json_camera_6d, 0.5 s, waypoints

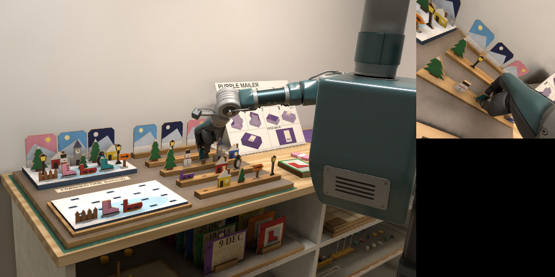R -14 52 1358, -1 95 30, -56 -26 78, 0, tips 15 41 123, 17 55 125, 6 44 71, -10 40 63, -21 39 56. Base. Camera 1280, 6 -96 -27
{"arm": {"position": [-0.014, 0.052, 1.358], "rotation": [-0.825, 0.161, -0.541, -0.564, -0.258, 0.784], "gripper": 0.000, "thumb": [0.015, 0.041, 0.123], "index": [0.017, 0.055, 0.125], "middle": [0.006, 0.044, 0.071], "ring": [-0.010, 0.040, 0.063], "little": [-0.021, 0.039, 0.056]}, "base": [0.000, 0.000, 0.000]}

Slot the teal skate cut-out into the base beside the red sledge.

{"arm": {"position": [-0.042, 0.030, 1.280], "rotation": [-0.824, 0.165, -0.542, -0.566, -0.262, 0.781], "gripper": 0.000, "thumb": [0.017, 0.050, 0.120], "index": [0.018, 0.045, 0.121], "middle": [0.006, 0.044, 0.065], "ring": [-0.010, 0.041, 0.057], "little": [-0.021, 0.040, 0.052]}, "base": [0.000, -0.001, -0.001]}
